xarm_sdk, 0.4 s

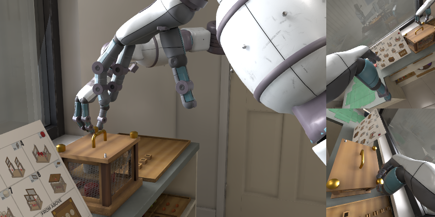R 832 34 189, -2 -4 -100, 53 85 -4, 17, tips 20 38 153, 35 76 155, 8 75 154. L 460 546 411, 0 1 -100, -100 2 0, 119, tips 21 14 152, 30 -130 154, 6 -130 154. Base. Camera 230 1171 543, 30 -93 -23, -95 -31 0
right.set_servo_cartesian([831.7, 33.6, 189.2, -177.5, 0.2, 148.2])
right.set_gripper_position(119)
right.move_thumb(19.9, 38.4, 152.9)
right.move_index(34.5, 75.8, 155.3)
right.move_middle(8.5, 75.3, 153.9)
left.set_servo_cartesian([459.5, 545.9, 410.8, 179.9, 0.4, -91.3])
left.set_gripper_position(850)
left.move_thumb(21.4, 13.5, 151.9)
left.move_index(29.9, -129.6, 153.6)
left.move_middle(5.8, -130.1, 154.5)
base.move(0.0, 0.0, 0.0)

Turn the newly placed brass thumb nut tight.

right.set_servo_cartesian([830.8, 34.5, 190.1, -178.1, 0.2, 117.2])
right.set_gripper_position(13)
right.move_thumb(22.1, 47.3, 150.8)
right.move_index(33.1, 68.9, 153.2)
right.move_middle(8.4, 72.0, 152.5)
left.set_servo_cartesian([459.5, 546.2, 410.4, 179.9, 0.4, -91.3])
base.move(0.0, 0.1, 0.0)
